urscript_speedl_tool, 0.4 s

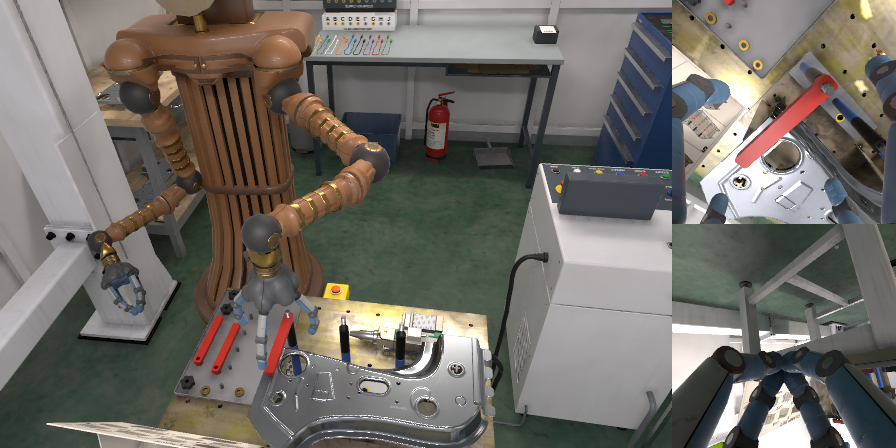R -767 1239 1143, 51 58 -64, 74 -67 -2, 6, tips 0 -14 178, 11 -2 179, 1 11 178, -11 -1 179. L -190 899 764, -1 100 0, 20 0 98, 195, tips 0 114 177, 85 -1 179, 0 -115 176, -84 0 179. Base. Camera 1233, -3 62 79, 100 5 0

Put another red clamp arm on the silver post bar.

speedl(in_tool([0.000, 0.000, 0.000, 0.00, 0.00, 0.00]), a=5) # right
rq_move(255) # right
set_thumb([0.000, 0.000, 0.000]) # right
set_index([0.000, 0.000, 0.000]) # right
set_middle([0.000, 0.000, 0.000]) # right
set_ring([0.000, 0.000, 0.000]) # right
speedl(in_tool([-0.002, 0.000, -0.004, 0.00, 0.00, 0.00]), a=5) # left
rq_move(0) # left
set_thumb([0.000, -0.008, 0.003]) # left
set_index([0.000, 0.000, 0.000]) # left
set_middle([0.000, 0.017, 0.009]) # left
set_ring([0.000, 0.000, 0.000]) # left
set_base([0.000, 0.000, 0.000])
